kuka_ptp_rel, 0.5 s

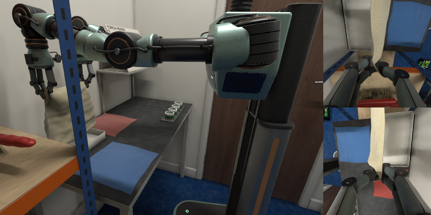R joints 76 -18 36 7 -114 32, 652 -9 1042, -7 17 -98, 98 -19 -11, 0, tips 0 -5 144, 12 1 146, -12 0 147. L joints 80 -8 30 -4 -112 -6, 692 166 1043, -3 4 -100, -98 21 4, 0, tips 0 1 145, 12 -5 147, -12 -1 145. Torso joints 675. Base. Camera 234 691 1216, 11 -93 -34, -99 -13 3

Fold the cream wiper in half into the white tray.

R: PTP_REL {A1 0.26, A2 0.03, A3 -0.59, A4 0.07, A5 0.31, A6 -0.01}
L: PTP_REL {A1 0.25, A2 0.05, A3 -0.62, A4 0.07, A5 0.33, A6 0.00}
SET_base({forward 0.3, left 0.1, turn_left 0.00})
